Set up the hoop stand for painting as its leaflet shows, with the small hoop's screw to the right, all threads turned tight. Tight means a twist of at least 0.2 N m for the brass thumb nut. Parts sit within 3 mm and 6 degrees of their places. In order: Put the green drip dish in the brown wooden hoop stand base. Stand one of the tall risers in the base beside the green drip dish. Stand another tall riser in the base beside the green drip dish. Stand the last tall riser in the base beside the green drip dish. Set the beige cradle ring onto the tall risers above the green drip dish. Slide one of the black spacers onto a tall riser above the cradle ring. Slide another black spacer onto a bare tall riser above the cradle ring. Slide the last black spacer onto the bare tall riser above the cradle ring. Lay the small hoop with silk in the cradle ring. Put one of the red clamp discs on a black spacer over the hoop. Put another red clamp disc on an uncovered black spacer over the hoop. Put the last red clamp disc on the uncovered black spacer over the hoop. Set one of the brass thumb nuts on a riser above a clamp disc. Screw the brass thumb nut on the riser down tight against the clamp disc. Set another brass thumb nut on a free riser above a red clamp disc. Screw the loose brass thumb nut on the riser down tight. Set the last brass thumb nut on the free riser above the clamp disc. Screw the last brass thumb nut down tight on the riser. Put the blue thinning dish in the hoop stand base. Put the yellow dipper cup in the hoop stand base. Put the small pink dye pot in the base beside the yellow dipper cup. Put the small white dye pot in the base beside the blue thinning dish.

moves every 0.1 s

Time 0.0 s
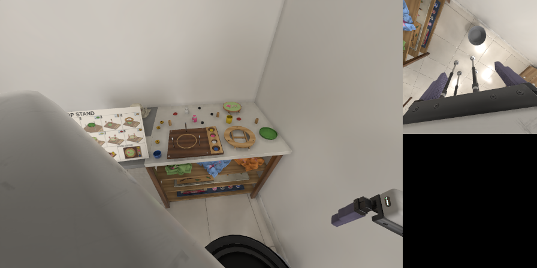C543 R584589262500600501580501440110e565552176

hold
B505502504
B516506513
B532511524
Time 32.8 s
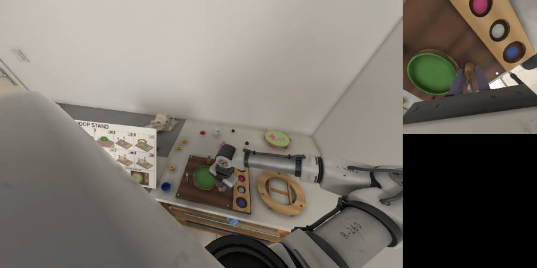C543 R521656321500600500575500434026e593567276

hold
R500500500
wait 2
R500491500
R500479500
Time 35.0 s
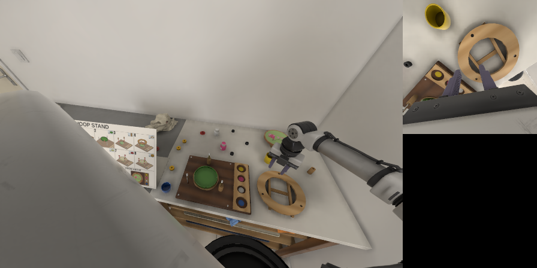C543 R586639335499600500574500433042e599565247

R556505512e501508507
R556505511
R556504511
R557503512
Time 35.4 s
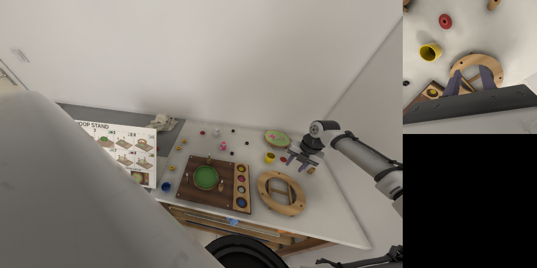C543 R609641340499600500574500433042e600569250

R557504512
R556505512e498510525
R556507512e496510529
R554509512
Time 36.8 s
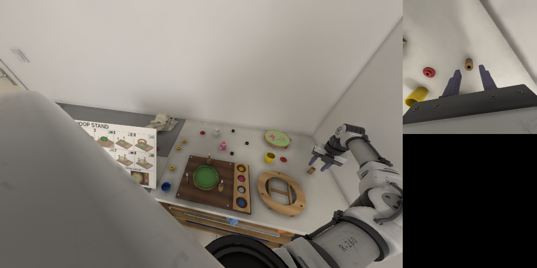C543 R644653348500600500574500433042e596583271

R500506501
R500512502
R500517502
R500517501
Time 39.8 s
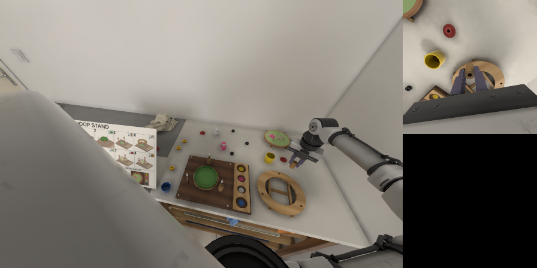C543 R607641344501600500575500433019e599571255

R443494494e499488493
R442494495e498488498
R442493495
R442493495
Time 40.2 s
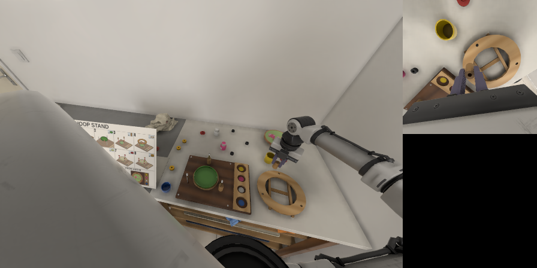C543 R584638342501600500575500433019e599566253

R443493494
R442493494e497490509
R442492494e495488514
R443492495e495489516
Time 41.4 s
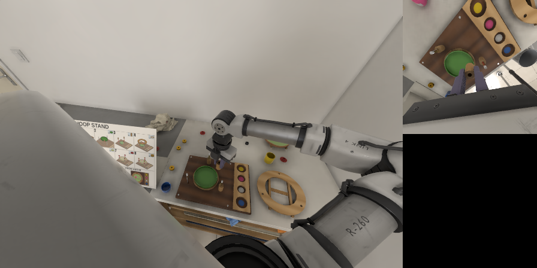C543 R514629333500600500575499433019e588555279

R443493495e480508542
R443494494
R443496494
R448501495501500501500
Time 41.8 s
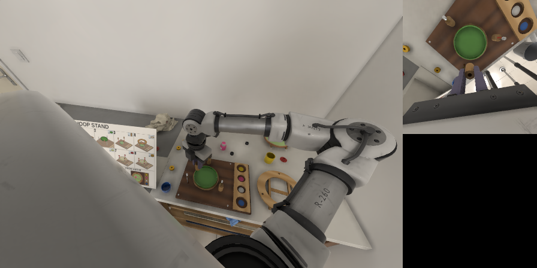C543 R494627331500600499575499433019e577556297

R458509496
R473514498
R487516499e489503512
R497512500e496502504
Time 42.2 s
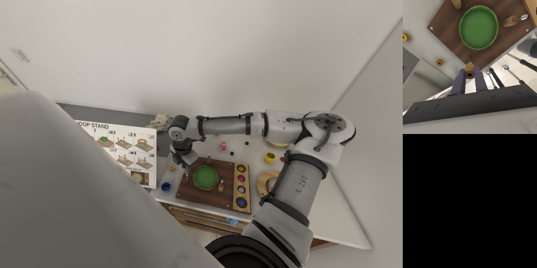C543 R482633329500600500574500433019e568557306

hold
hold
hold
R500500500
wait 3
R500501500
R500502499
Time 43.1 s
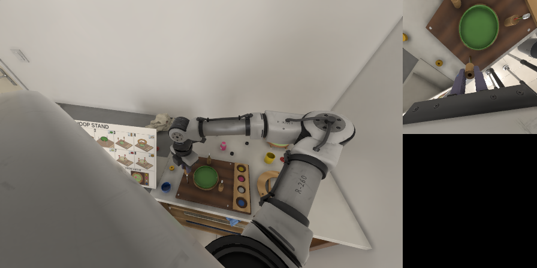C543 R482633329500600500575500433019e568557307

R500503499
R500504499
R500506499
R499506499
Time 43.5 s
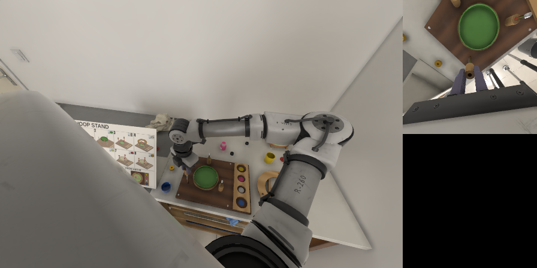C543 R482635329500600500575500433019e568558307

R499506500
R500506501
R501505500
hold
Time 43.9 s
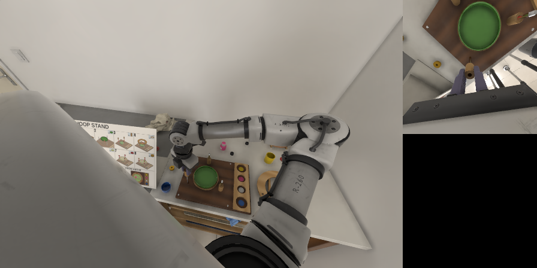C543 R482637329499600500575500433019e568560308

R500500500
hold
hold
R500508500
R500517500
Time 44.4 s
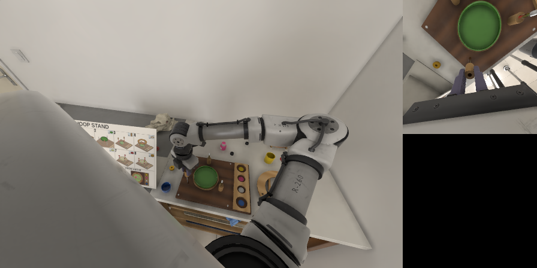C543 R482639329500600500574500433019e568560308

R500530500
R500538500e496516508
R500536500
R500528500
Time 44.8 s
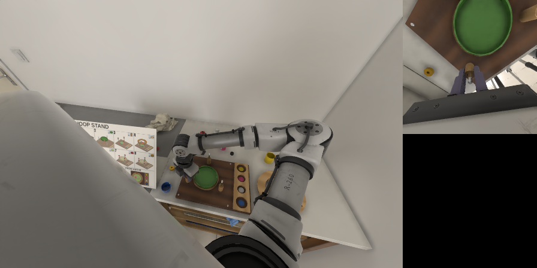C543 R482652329500600500575500433019e567566311

R500518500
R500511500500500500516
hold
hold
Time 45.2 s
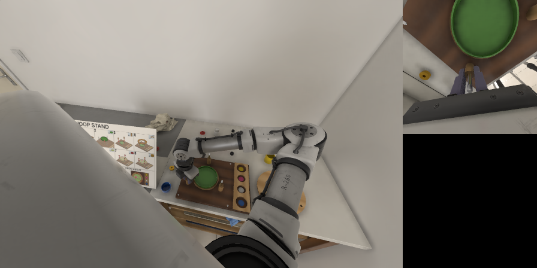C543 R482657329500600500575500433023e567570312

hold
hold
R500500500
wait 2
R500491500
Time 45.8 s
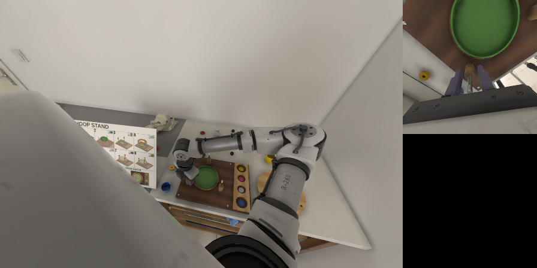C543 R482657329500600500575500433035e567570312

R500480500
R500467500e501481494
R500459499500500500522e501477492
R504461499500499500500e504478489
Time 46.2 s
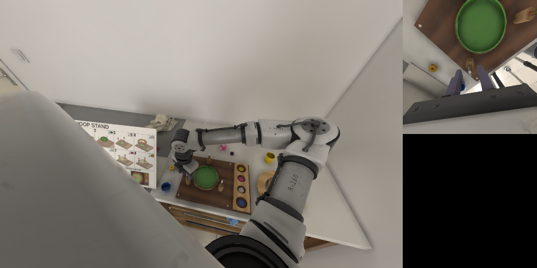C543 R482643329500600500575500433035e568563309

R511469498
R526481496500498500500
R541489494500497500500
R552497493499496499500e537499456
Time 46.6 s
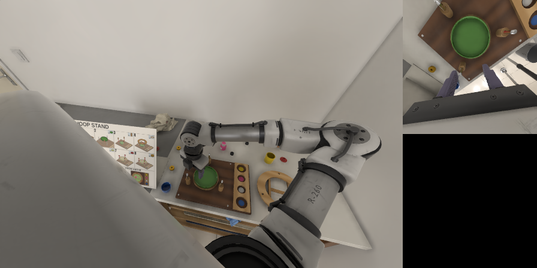C543 R494636327499600500577501436057e576559300

R555502493499496499500e537499451
R556505492499496500500e533502448
R556506492500496500500
R556506492500496500500
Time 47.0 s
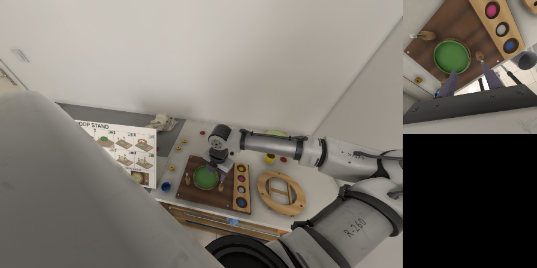C543 R516638325499600500580501441057e590560279

R556506492500496499500
R556505492500497499500e515503449
R556505492499497499500e512502451
R556505492499496500500e508503453
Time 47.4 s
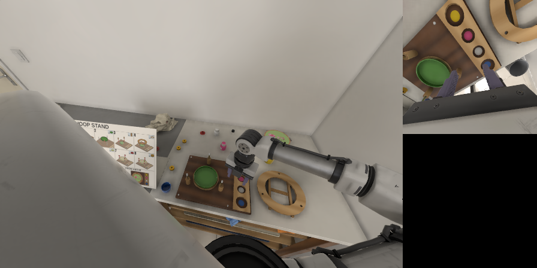C543 R539640322500600500583500445057e597562258

R555506492500496500500e506506455
R556506492500496499500e504506458
R556506492500496499500e501504464
R555506492500496500500
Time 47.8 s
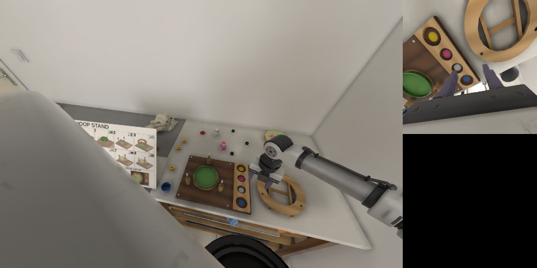C543 R562642319500600500586500450057e599565240

R555505492500497500500
R555505492500497499500
R556505493499496499500e499505481
R556506493499496500500e499505485
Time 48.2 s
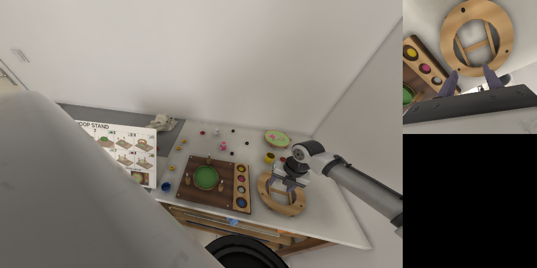C543 R584645317500600500589500454057e599568230

R556506492500496500500e498504487
R554509492500496499500
R552511493500496499500
R543516494500497499500
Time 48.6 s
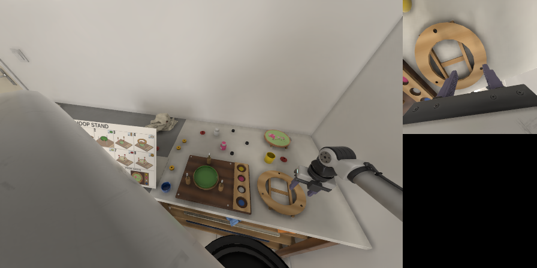C543 R606648314500600500591500459057e599570226

R532521495500498500500
R517520498500498500500e502510503
R506516500
R501509500
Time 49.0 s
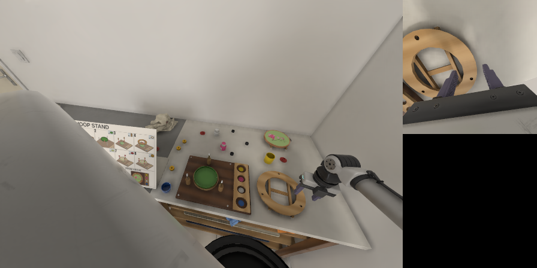C543 R612656313499600500592501461057e599576226

hold
R500500500
hold
hold
R499504501
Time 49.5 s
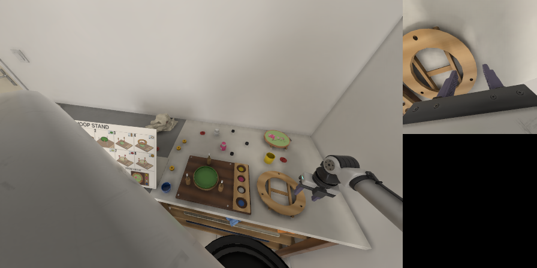C543 R612657313500600500592500461057e600577226

R498509501
R498514501
R498514500
R499511500
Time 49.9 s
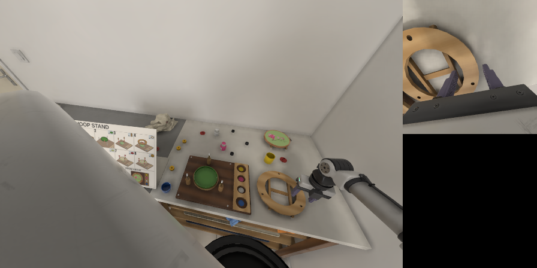C543 R611662314500600500592500461057e600579226

R500508500
hold
hold
R500500500
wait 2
R500500500500500499460
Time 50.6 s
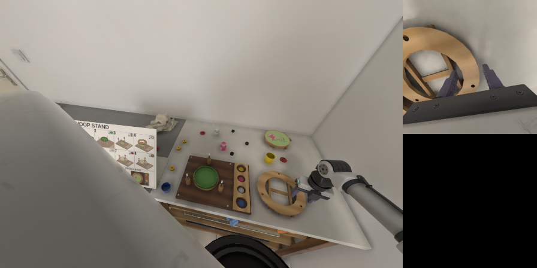C543 R611663314500600500592500461057e600581227

R500500500500500499460
R500500500500500500460
hold
hold
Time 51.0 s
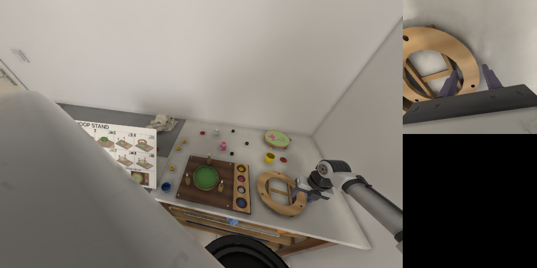C543 R611663314500600500592500461048e600581227

R500500500500500500460
R500500500500500500463
hold
R500495500
R500488500e499489498
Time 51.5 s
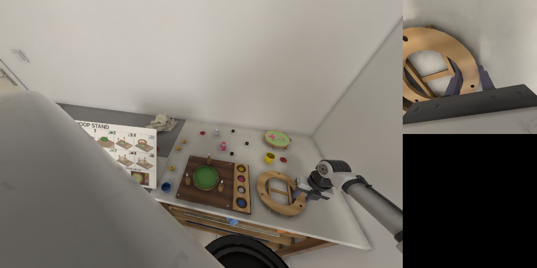C543 R611663314500600500592500461037e600580227

R497478501
R492471502
R485467504500499500500
R476468505500498500500
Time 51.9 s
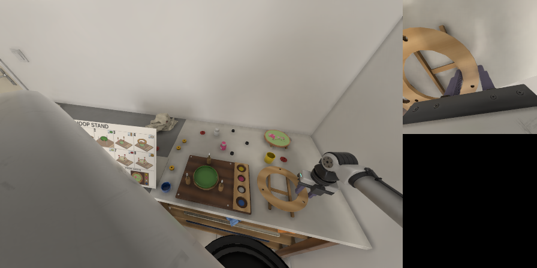C543 R608652314501600500592499461037e599573226

R466471507500498501500e498481502
R458475509500498501500
R452480511500498501500
R449484512500498500500
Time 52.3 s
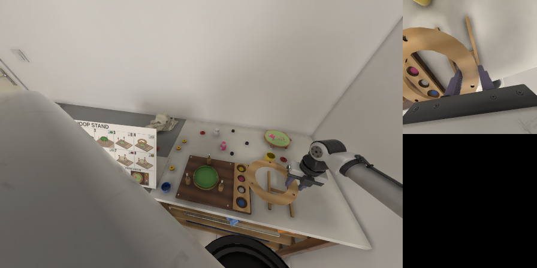C543 R593641317500600500593500464037e599567228

R449486511500498500500e500488518
R448488511500498501500e500488520
R448490511500498501500e500490524
R448493512500498501500e500493528
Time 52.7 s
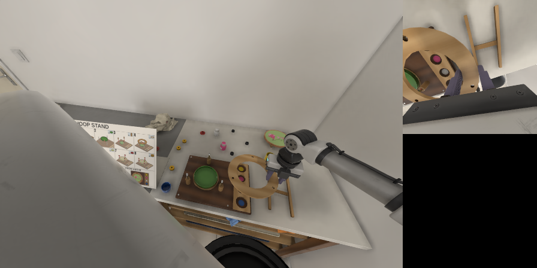C543 R572637321501600500594499466037e599563236

R448493512500498501500
R447493512501498501500
R447493511501498501500
R447494511500498500500e495492539
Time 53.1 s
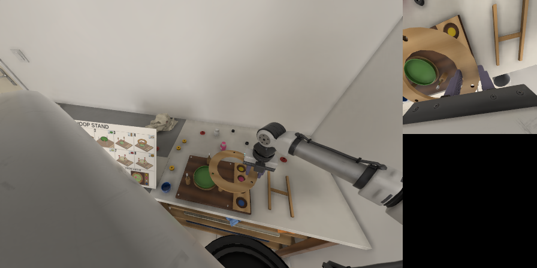C543 R550634326500600500595500469037e598561250

R448495512500498500500e491491544
R448498512500498501500e489494545
R454503510500498501500
R465510507
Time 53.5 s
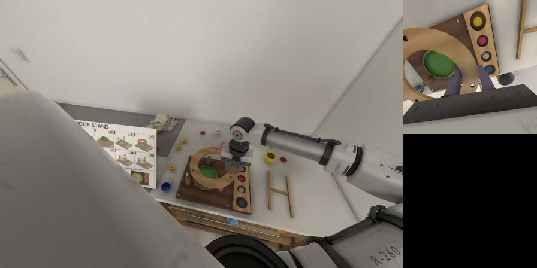C543 R530633330501600499596499471037e594558268

R479514505501499501500
R491515502
R498511500
hold
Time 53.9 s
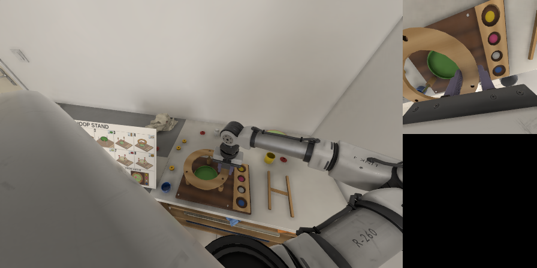C543 R524639331500600500596500472037e592561274

R500501500
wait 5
R500500500
R499501501499499499500
R499503501
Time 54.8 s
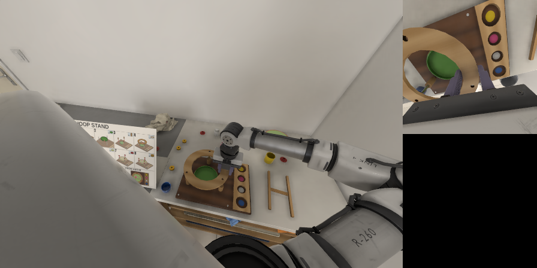C543 R524639331500600500596499473037e592561274

R499504500
R500505500
R500505500
R500506500
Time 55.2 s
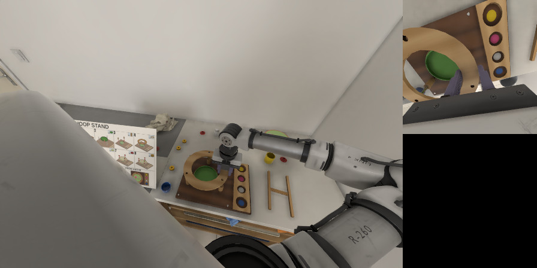C543 R524641331501600499596499473037e592562275

R500506500
R500506500e499499502
R500505500
R500505500
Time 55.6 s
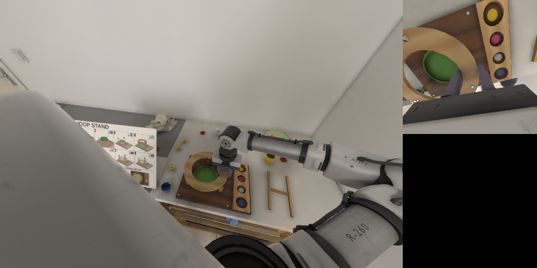C543 R524644331501600499596499473037e592562276

R500506500
R500507500
R500507500
R500506500
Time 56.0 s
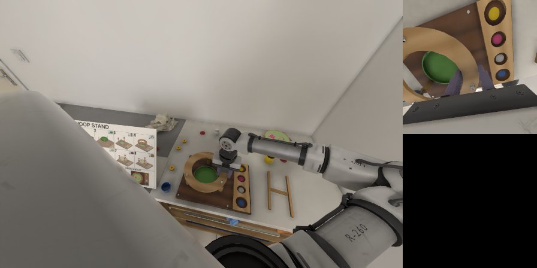C543 R524646331500600500596500473037e592564276

R500506499
R500506499
R500506500
R500505500
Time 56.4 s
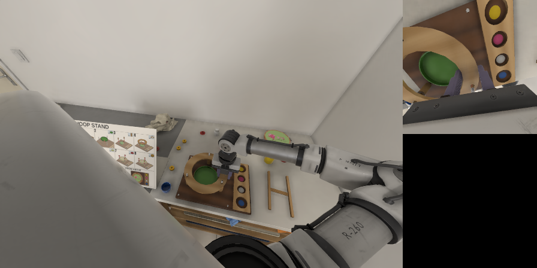C543 R524648331501600499596499473037e592565277

R500505500
R500506500
R499506500
R500506500
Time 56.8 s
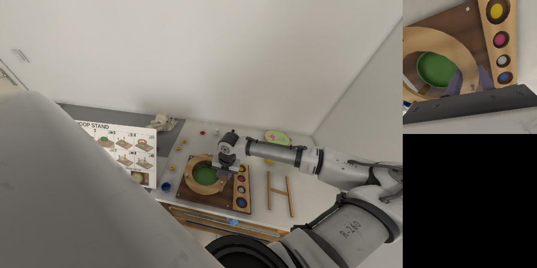C543 R524651331501600499596499473037e592567277

R500505500
R500504500
hold
hold
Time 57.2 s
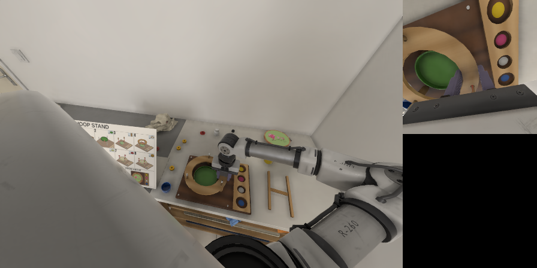C543 R524652331501600499596499473037e592568278

R500501500500500500516
hold
hold
hold
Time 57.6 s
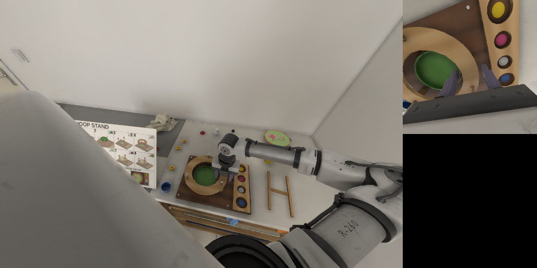C543 R524653331501600499596499473053e592568278

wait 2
R500492500500500500489
R502485502
R509481512e499489497
R517483525500499500500e498491500
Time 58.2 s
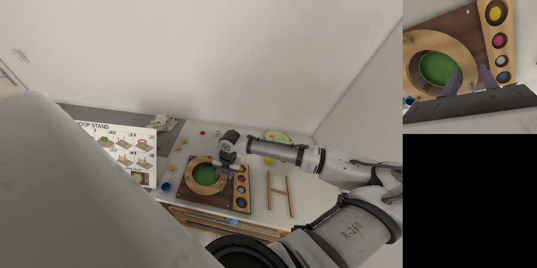C543 R525648333501600499596499473042e592566277

R525489537e497497505
R530496544500498500500e498505508
R533501547e496508513
R533504548e494509517
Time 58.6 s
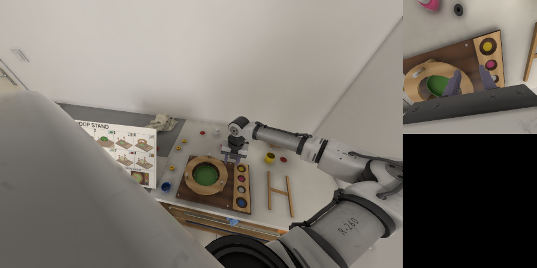C543 R536645349500600499597499475042e591566280

R533504548501499500500e493510518
R533504547501498500500e492511519
R533504547e490514522
R533504548501498499500e487513525
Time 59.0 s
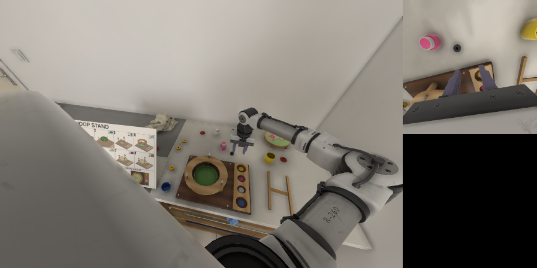C543 R549647369500600499597500477042e587571288

R533505548e484514528
R533505548e480512531
R533507548501499500500e476514534
R531509547501498500500
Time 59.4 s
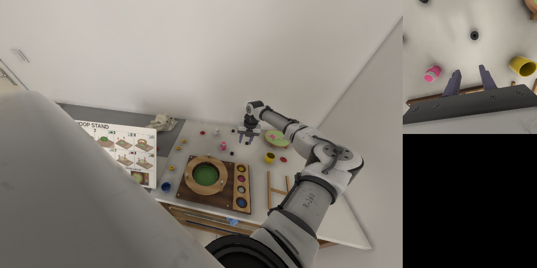C543 R562649388500600500598500478042e580576300

R526515539
R520520530
R512521517
R504517507501499499500
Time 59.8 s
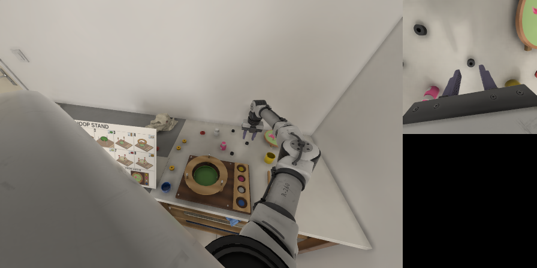C543 R571656400499600500598500480042e569584311

R500510501
hold
hold
hold
hold
